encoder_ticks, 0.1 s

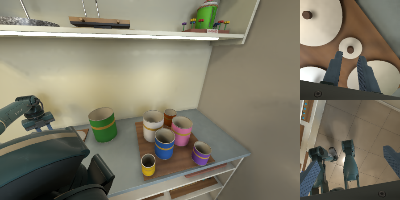R joints 131 52 -103 115 -59 98 -118, 361 -208 302, 0 0 -100, 0 -100 0, 110. L joints 103 119 -100 53 -95 87 -153, 33 790 73, 0 0 -100, 100 4 0, 26. Torso joints 267. Base. Head 41 27. Camera 98 60 512, 67 58 -45, 66 -76 0
3537,2642,877,3360,1374,3158,709,110,3215,3397,910,2652,963,3040,312,26,267,0,0,2048,2514,2355

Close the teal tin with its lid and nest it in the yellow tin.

3537,2642,877,3360,1374,3158,709,110,3220,3398,898,2654,966,3032,315,26,267,0,0,2048,2513,2355
